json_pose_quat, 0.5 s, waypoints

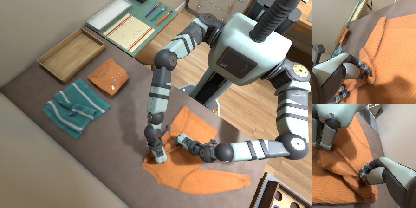R 632 -19 804, 1 -1 -100, 47 88 -1, 0, tips 13 42 101, 18 48 106, 3 44 104, -11 43 102. L 509 27 807, 7 -2 -100, 17 99 -1, 0, tips 12 -55 95, 17 -35 101, 3 -40 103, -10 -41 102. Base. Camera 711 -55 1616, -33 -18 -93, -61 79 7
{"right": {"position": [0.632, -0.019, 0.804], "rotation": [0.005, 0.242, 0.970, -0.004], "gripper": 0.000, "thumb": [0.013, 0.042, 0.101], "index": [0.018, 0.048, 0.106], "middle": [0.003, 0.044, 0.104], "ring": [-0.011, 0.043, 0.102]}, "left": {"position": [0.509, 0.027, 0.807], "rotation": [0.035, 0.084, 0.996, -0.006], "gripper": 0.000, "thumb": [0.012, -0.055, 0.095], "index": [0.017, -0.035, 0.101], "middle": [0.003, -0.040, 0.103], "ring": [-0.010, -0.041, 0.102]}, "base": [0.000, 0.000, 0.000]}

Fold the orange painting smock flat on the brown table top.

{"right": {"gripper": 0.009, "thumb": [0.013, 0.028, 0.105], "index": [0.017, 0.048, 0.106], "middle": [0.003, 0.050, 0.106], "ring": [-0.011, 0.049, 0.102]}, "left": {"gripper": 0.025, "thumb": [0.015, -0.014, 0.107], "index": [0.017, -0.057, 0.107], "middle": [0.003, -0.053, 0.107], "ring": [-0.010, -0.049, 0.102]}}
